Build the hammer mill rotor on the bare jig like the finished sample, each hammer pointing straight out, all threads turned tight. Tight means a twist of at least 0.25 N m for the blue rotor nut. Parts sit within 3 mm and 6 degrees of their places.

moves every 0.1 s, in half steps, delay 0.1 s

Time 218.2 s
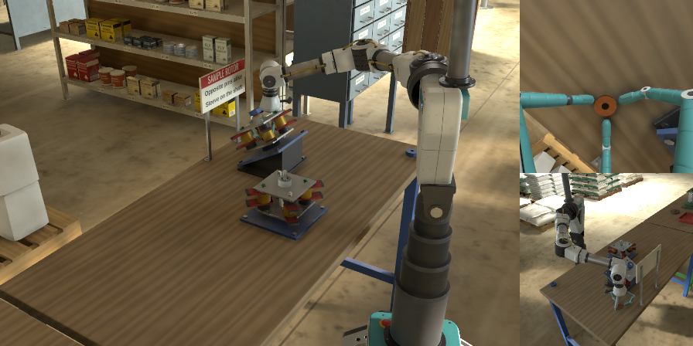C528 R510752779500600500478500402047t500470668i526515667m475515668e595654749

hold
hold
hold
Rt500504501i496498500m504497500
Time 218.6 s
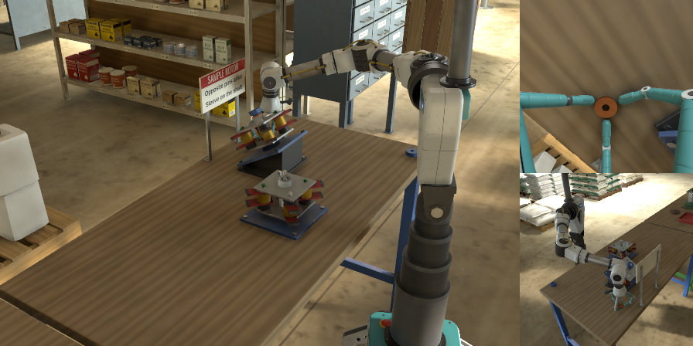C528 R510753779499600500478500402046t500471667i526515667m475515667e594654748

hold
Ri496498501m504497500
Rt500504501i496498500m504498500
Ri496498501m504498501
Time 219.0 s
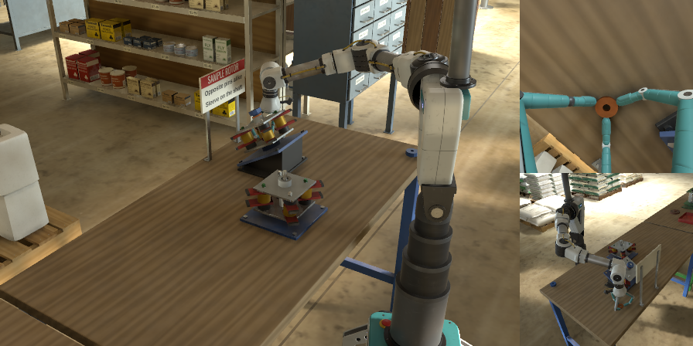C528 R510753779499600501478500402037t500475666i522512667m479512667e594654748

Rt500503502i496498501m504498501
Rt500501500i498499499m502499499
Rt500506497i492495496m508495496
Rt500512493i486492491m514492491
